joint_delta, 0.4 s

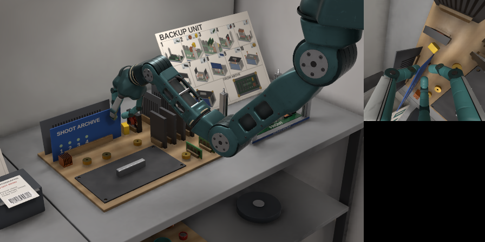R joints 16 34 91 -9 -61 -160, 673 -179 103, 44 -6 -90, -75 52 -41, 22, tips 0 -19 152, 17 10 152, -17 10 152. Torso joints 586. Base. Camera -21 1080 816, 32 -83 -46, -93 -36 -1

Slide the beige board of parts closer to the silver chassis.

R487447602492447501485t500508497i500501500m500501500 B500500500
